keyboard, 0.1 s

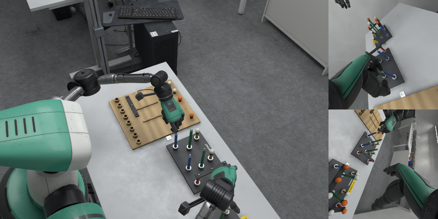R 204 883 396, 54 84 -4, -15 13 98, 96, tips 15 -12 123, 21 106 124, 4 106 125, -13 107 122, -28 104 102. L 31 1066 764, 3 100 0, -51 1 86, 17, tips 16 -23 107, 17 -66 107, 6 -43 74, -10 -41 66, -21 -39 59. Base. Camera 1211, 0 78 63, 100 -1 0

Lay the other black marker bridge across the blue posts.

L> a14 f1 w18 q1 x5 thumb 0 1 0
